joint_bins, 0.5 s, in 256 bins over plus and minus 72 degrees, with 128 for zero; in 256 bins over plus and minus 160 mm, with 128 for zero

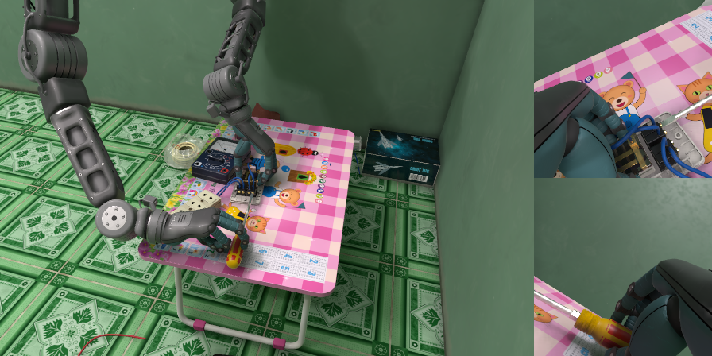R joints 1 23 9 49 137 -53 -126, 509 -411 326, 66 31 -68, 64 23 73, 24, tips 15 26 124, 24 64 125, 6 65 125, -10 43 57. L joints 37 -14 -88 52 7 -65 107, 424 -203 321, -9 -25 -96, -95 -28 16, 35, tips 15 -21 124, 21 -71 125, 4 -71 125, -12 -70 121. Torso joints 23. Base. Camera 812 -887 924, -36 71 -61, 88 47 3

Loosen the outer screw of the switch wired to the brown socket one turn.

123 135 119 143 118 147 148 24 128 127 128 128 128 128 128 130 129 128 127 130 128 128 128 128 128 128 128 52 128 128 128 128 128 128 128 128 128 128 128 128 128 128 128 128
